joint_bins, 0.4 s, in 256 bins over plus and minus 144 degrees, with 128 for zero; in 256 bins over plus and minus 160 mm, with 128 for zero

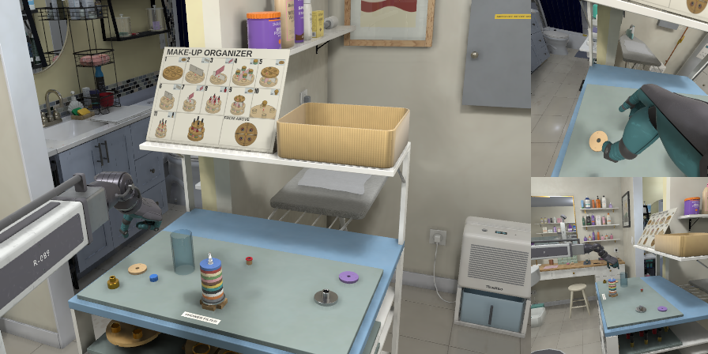R joints -14 89 67 -2 -48 42, 707 197 152, 9 41 -91, 95 -31 -5, 38, tips 15 8 122, 15 86 123, 6 36 87, -8 31 78, -18 32 70. Torso joints 697. Base. Camera -277 -718 775, 83 44 -35, 46 -89 -4

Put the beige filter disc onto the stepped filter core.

125 121 141 124 136 132 101 128 128 128 128 128 128 128 128 128 128 128 128 128 128 128 128 128 128 128
